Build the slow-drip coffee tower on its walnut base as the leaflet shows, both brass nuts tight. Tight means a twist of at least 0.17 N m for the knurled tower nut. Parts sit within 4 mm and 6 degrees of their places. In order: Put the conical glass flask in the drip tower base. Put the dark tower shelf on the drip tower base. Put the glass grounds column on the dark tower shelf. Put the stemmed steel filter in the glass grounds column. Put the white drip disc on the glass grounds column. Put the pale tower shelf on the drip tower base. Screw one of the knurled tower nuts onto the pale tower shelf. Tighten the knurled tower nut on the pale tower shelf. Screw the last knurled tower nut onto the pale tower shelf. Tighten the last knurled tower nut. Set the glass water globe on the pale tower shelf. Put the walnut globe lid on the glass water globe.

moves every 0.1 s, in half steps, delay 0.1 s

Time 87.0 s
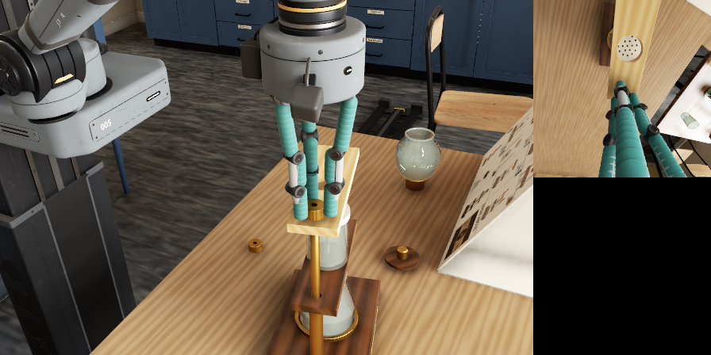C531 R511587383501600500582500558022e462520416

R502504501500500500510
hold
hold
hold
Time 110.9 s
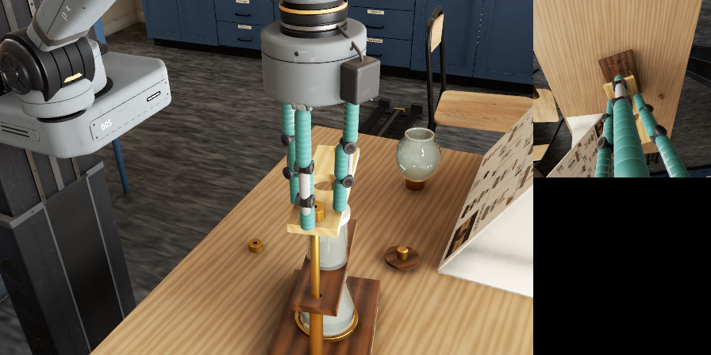C531 R511587384500600500403500475042e463517417

R500500500500414500500
R500500500500414500500e498504499
R500498500500422500500
R500488500502452501500
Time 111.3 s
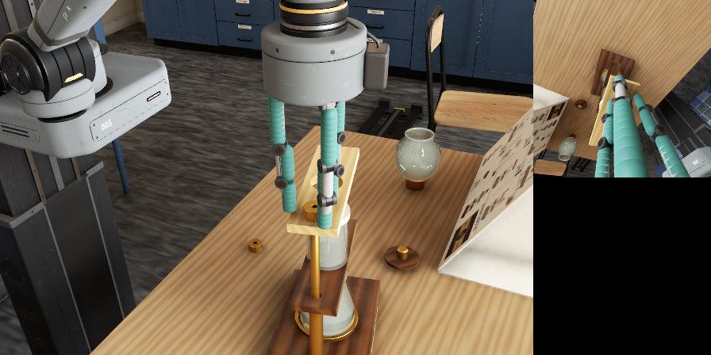C531 R511587384500600500437500422042e463517418

R499474502500482500500
R494464513497494497500
R485460527492490493500
R475470547488482490500
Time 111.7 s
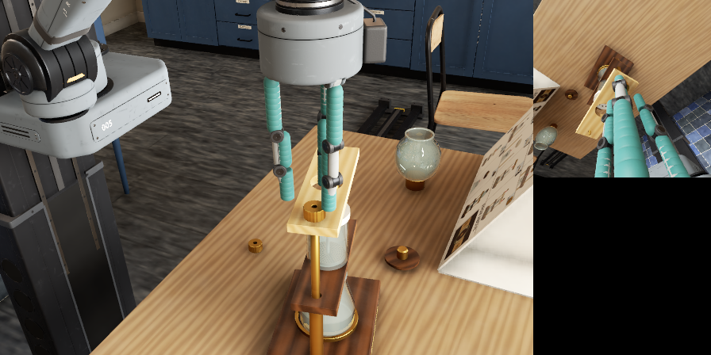C531 R511582385502600498451499413042e461514419

R468484565483478486500
R463498577482476484500
R462506578483474486500
R465518578482474487500
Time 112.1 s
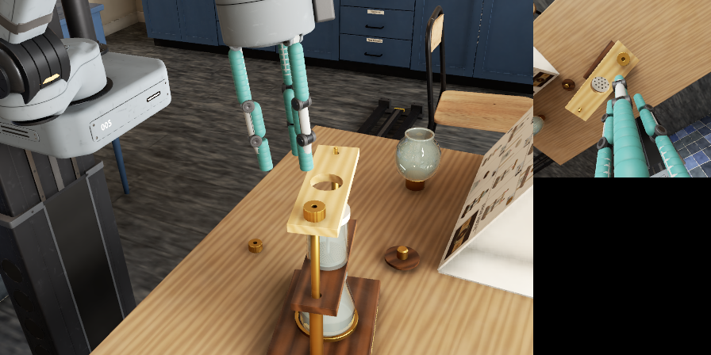C531 R503579400514598486466491406042e442503432

R469530576484472489500
R470544575484472489500
R473554569485472490506
R478568563491472498500
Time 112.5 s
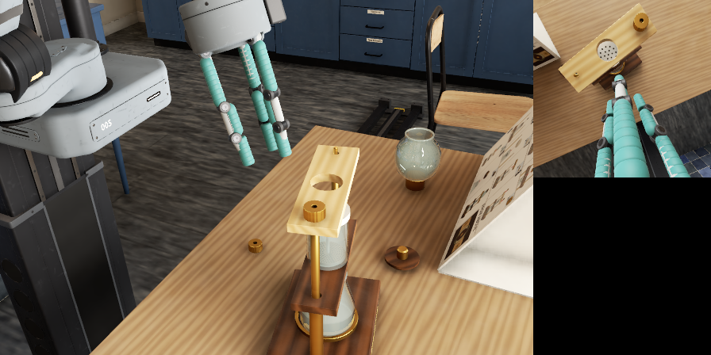C531 R497587416527593476483480404042e425496443

R483580557496472505500
R488590551499470507500
R491590548502470510500e538528508
R491586545505472515500e553528503
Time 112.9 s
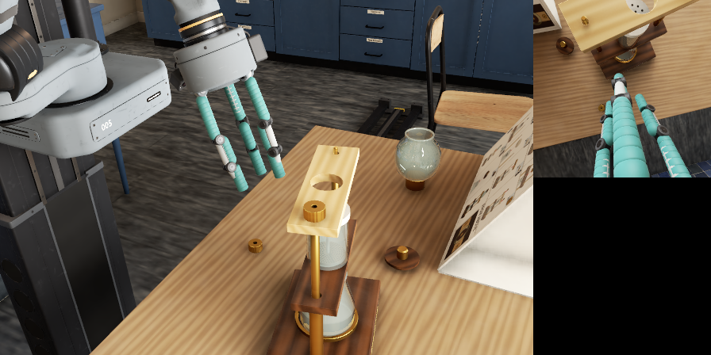C531 R493604427530593478505475403048e425498446

R491584545509474521500
R496580544510474522500
R494580547510474522500
R489574553512474520500
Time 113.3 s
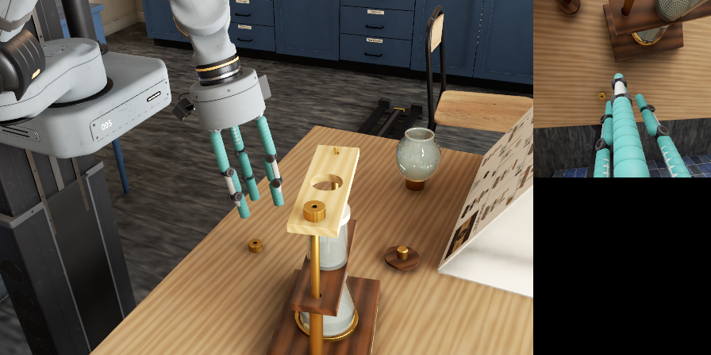C531 R492622437519597488527483405048e439504447

R487572555512474520500
R490570552510474522500
R492566546510476519500
R495552530508484512500
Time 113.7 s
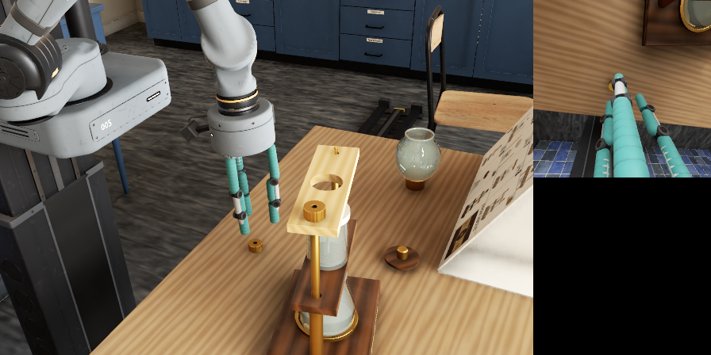C531 R490638449504600498547496412048e456511449

R497534513503492505500e525528505
R496516505e507518504
Re497502500
hold
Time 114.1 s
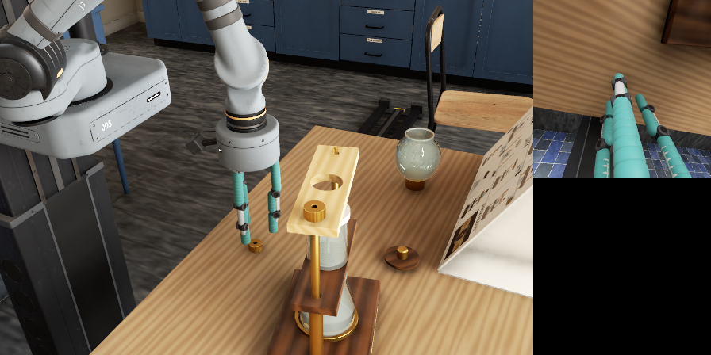C531 R489645452500600500552500415048e464518450

hold
R500510500
R500520500500498500500
R500530500
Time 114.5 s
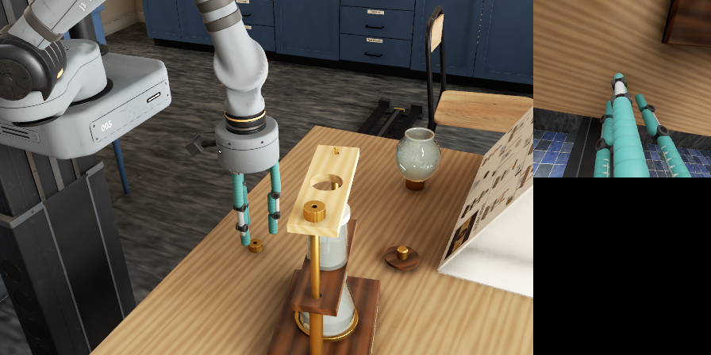C531 R489646452500600500552500415048e464518450

R500534500
R499530502
R499520502
hold
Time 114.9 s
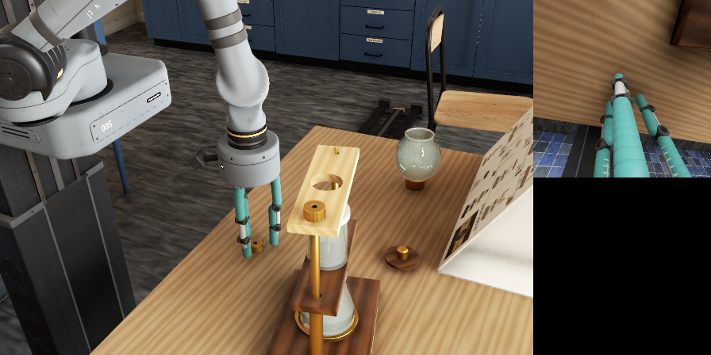C531 R489653452500600500553500415048e468523450

hold
hold
R500500500502500501465
hold
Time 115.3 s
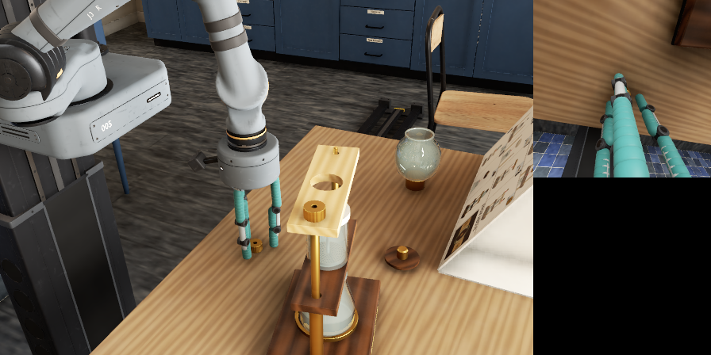C531 R489653452500600500553500415048e468524450

R500500500500500500500
hold
hold
hold
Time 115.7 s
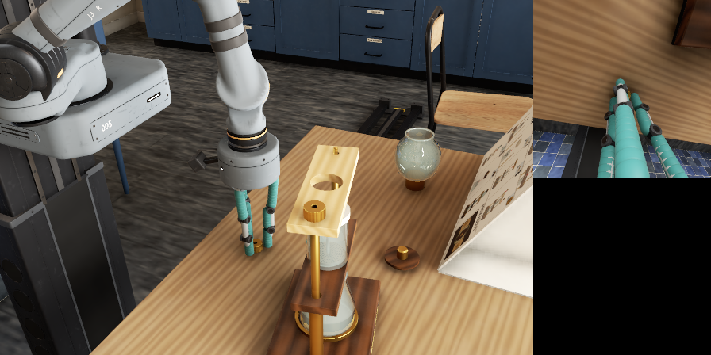C531 R489653452500600500553500415024e468524450

hold
hold
hold
hold
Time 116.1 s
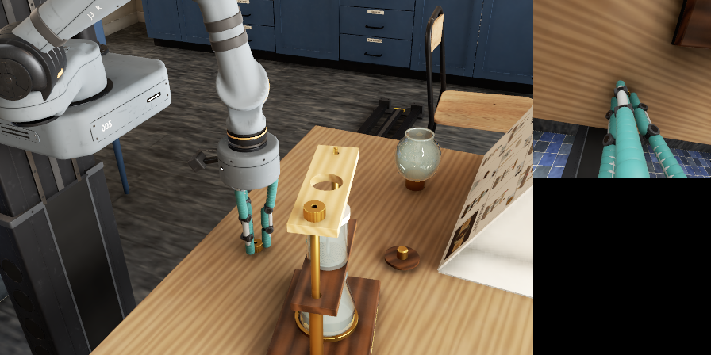C531 R489653452500600500553500415022e468524450

hold
hold
R501488498
R503472497
R505454491500490500500
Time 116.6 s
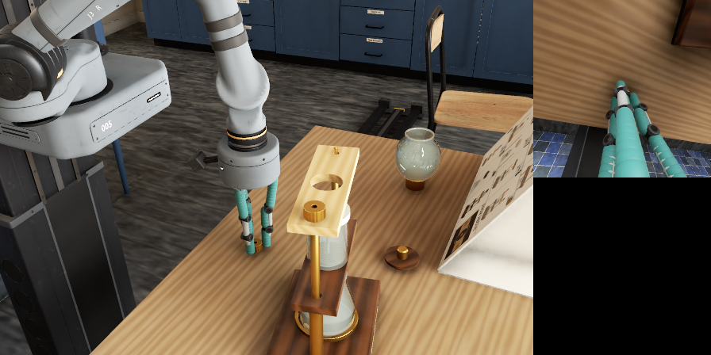C531 R489652452500600500553500415022e468523450

R509440484500480500500
R514430478499472502500
R518424473499466502500
R520420470499464502500
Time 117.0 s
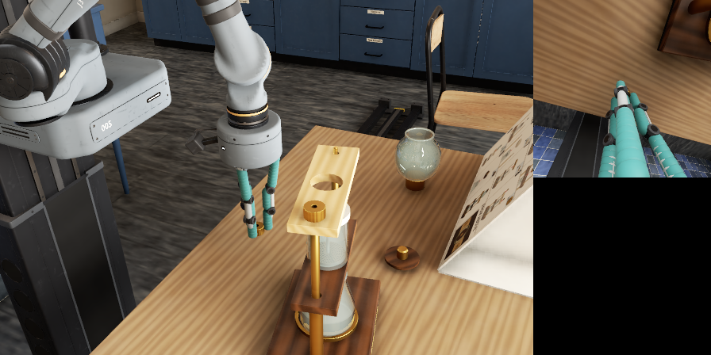C531 R491640449500600500563500423022e462514448

R520422470500464500500
R520422470500464500500
R521422473499464502500
R522420474499464502500
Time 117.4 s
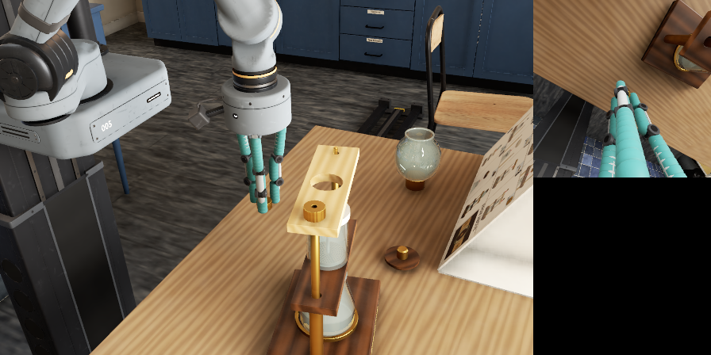C531 R495622442501600501582500443022e454506444

R522420474499464502500
R522420474499464502500
R523422473499466502500
R525422474499466502500
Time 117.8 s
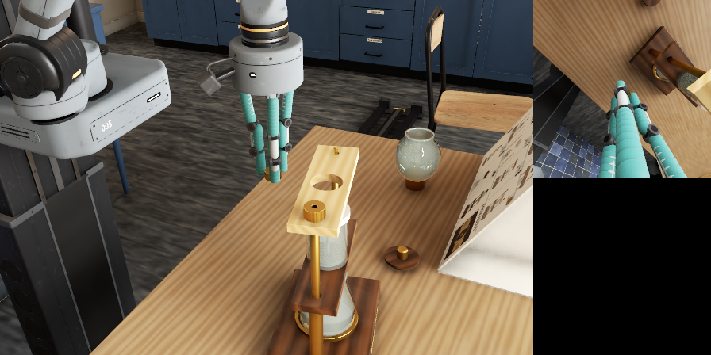C531 R499605437500600500594500467022e449501443

R528422474500464500500
R529422472500464500500
R533426470499464502500
R540434469499464502500
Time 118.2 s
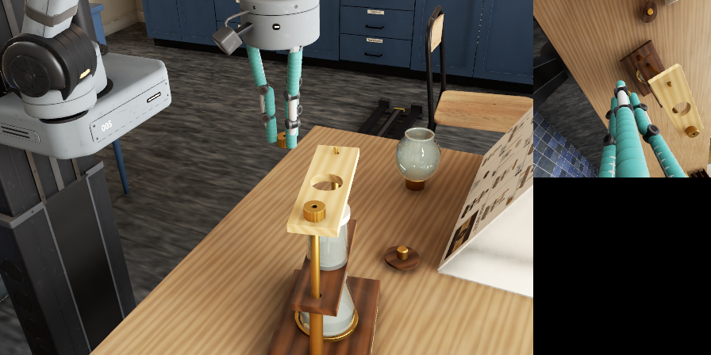C531 R505588431501600501600499492022e448499442

R550442466499464502500
R559460461500466500500
R564482460500468500500
R549504471498476499500
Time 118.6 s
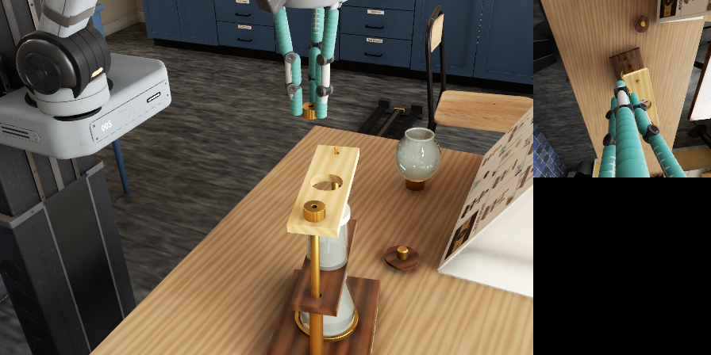C531 R514575424500600501598500519022e458502440

R527514484497488500500
R511510493498496499500
hold
hold
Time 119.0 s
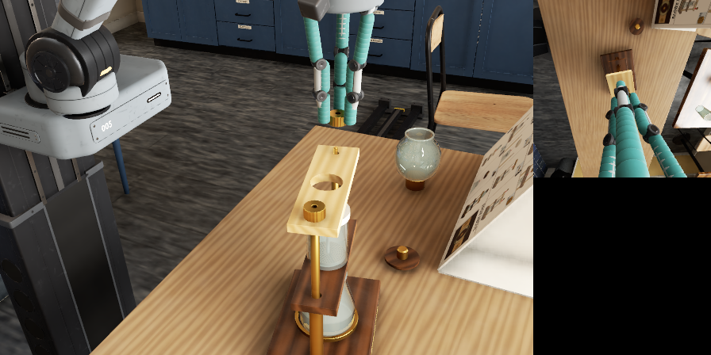C531 R521576420500600500595500530022e466506438

hold
R499514502
R497530503
R499538502
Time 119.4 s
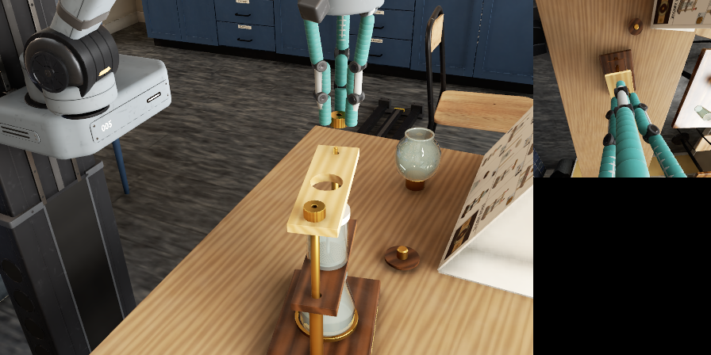C531 R521577420500600500595500530022e466506438

R499538502
R497528500
R499518502
R498514499
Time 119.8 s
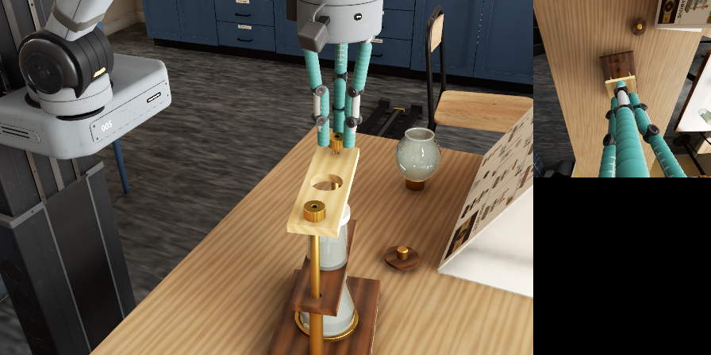C531 R521585420500600500595500530022e465507438

R500518500
hold
hold
R500510500
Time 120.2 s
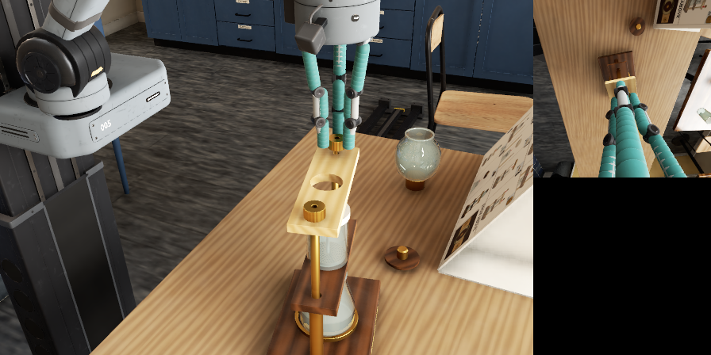C531 R521585420501600500595499530022e465507437

R501504498
R503502497
hold
R503502500
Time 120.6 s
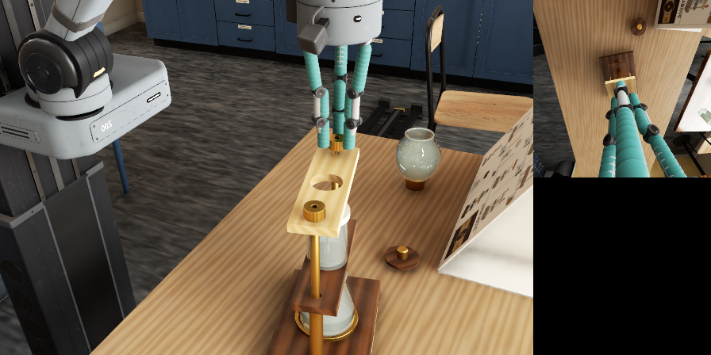C531 R521585420500600500595500530022e465507437

hold
R502502504
hold
R497502503e494504495
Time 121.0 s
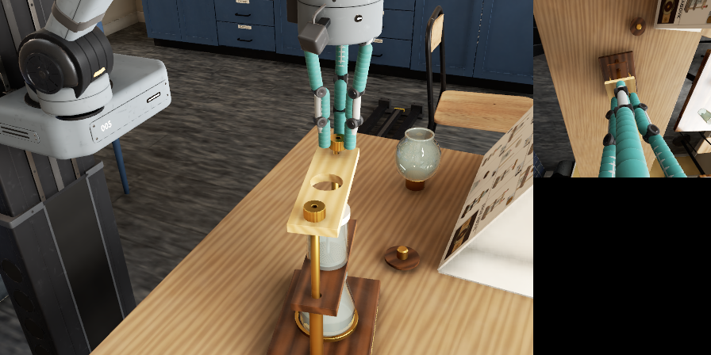C531 R521585420500600500595500530022e465507438

R496502502
R494502500
R496502499
R495502496
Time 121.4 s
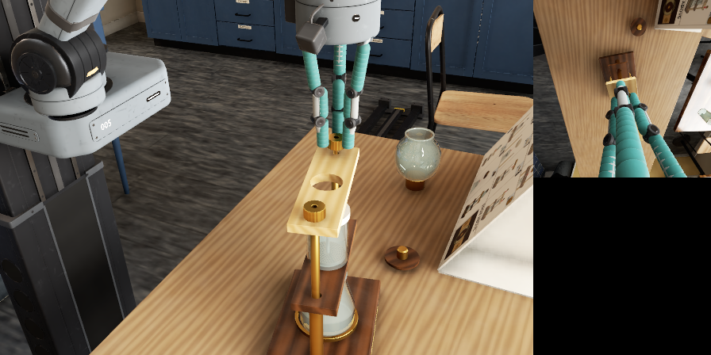C531 R521585420501600500595499530022e464507437

R497502495
R498502493
R502502494
R505500497
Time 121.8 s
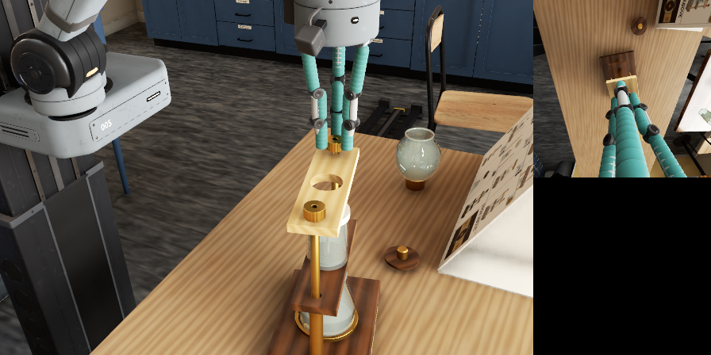C531 R520586420500600501595500530022e464507437

hold
R507500498
hold
R506500500
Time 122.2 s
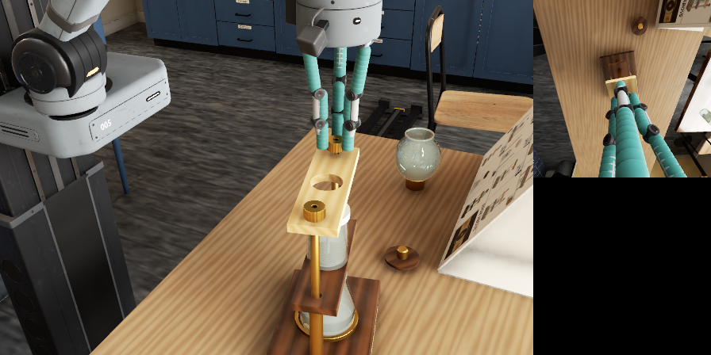C531 R521586420500600501595500530022e465508436

R503500500
R502500501
hold
hold
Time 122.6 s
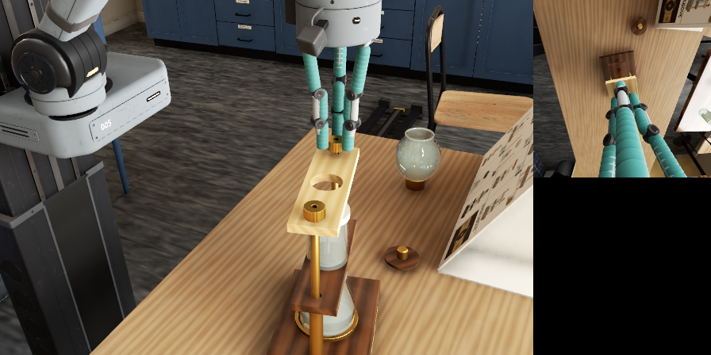C531 R521586420500600500595500530022e465508437

R503502500
R502506501
R502510501
R503510500
R503506500
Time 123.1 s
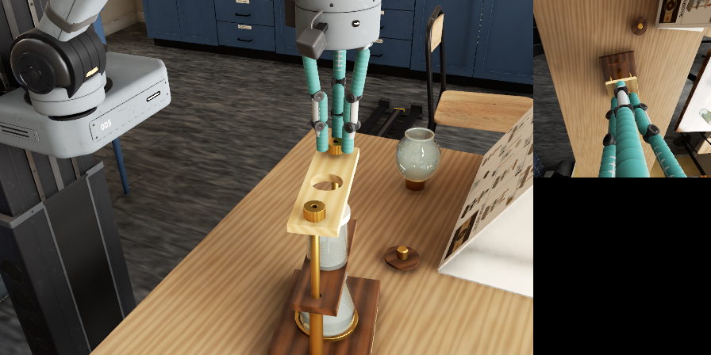C531 R521587420500600500595500530022e465508437

hold
hold
R503506500500542500500
R503506500500588500500
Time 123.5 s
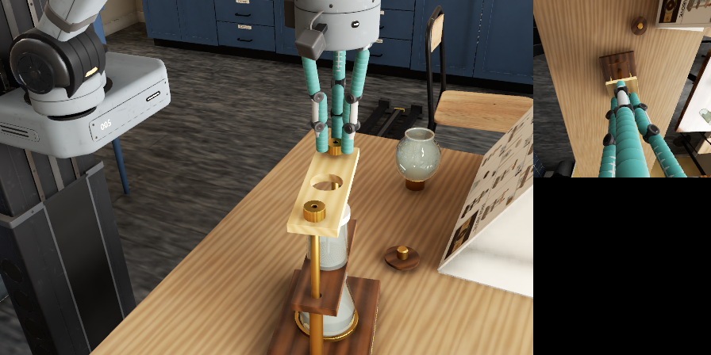C531 R521587420500600500596500527022e465508437

R503506500498606499500
R503506500498606499500
R503506500500606500500
R503506500500606500500
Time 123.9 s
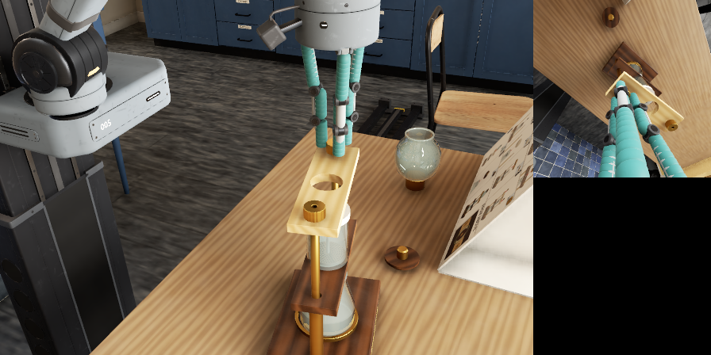C531 R521587420500600500588500452022e465507437

R503506500498608499500
R503506500498608499500
R501506498500606500500e498506496
R501506498500606500500
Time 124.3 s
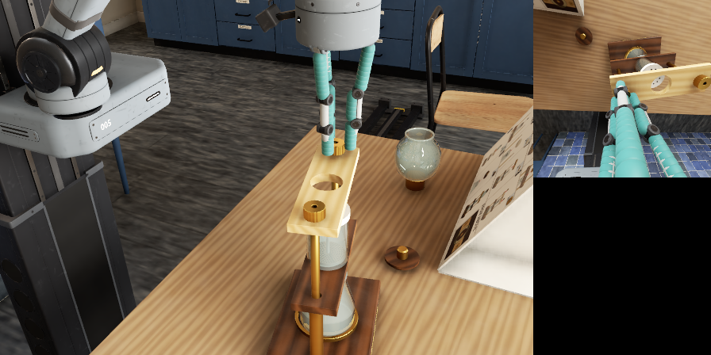C531 R521587420500600500527500404022e465507437

R500506500498608499500
R500506500498608499500
R500506500498608499500
R500506500500608500500
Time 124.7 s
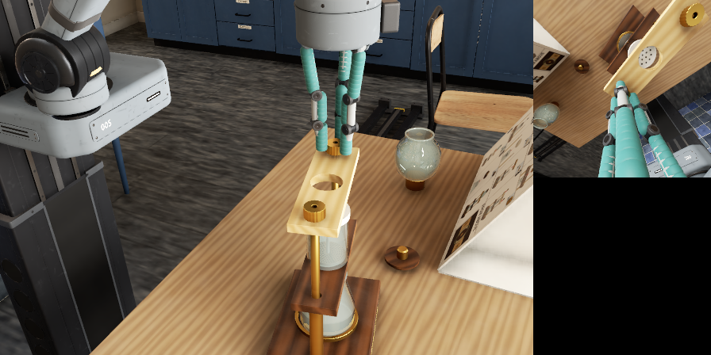C531 R521587420500600500450500414022e465507437

R500506500500606500500
R500506500500606500500
R500506500500608500500
R500506500498608499500e498502499
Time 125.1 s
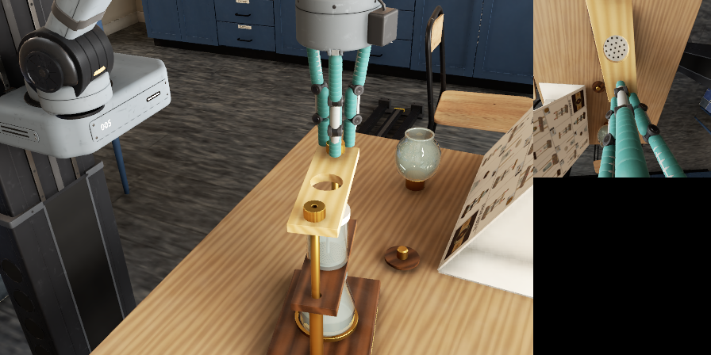C531 R521587420500600500403500475022e465506437

R502506501498606499500
R502506501498606499500
R502506501500608500500
R502506501500608500500
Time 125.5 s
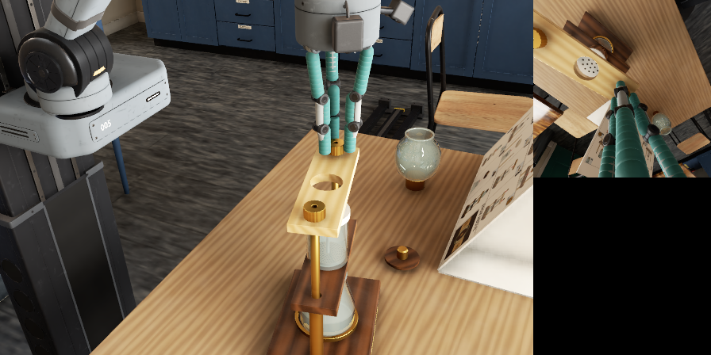C531 R521587420501600500415500552022e465506438

R500506503500608500500
R500506503500608500500
R502506501499606502500e498502499
R502506501499608502500
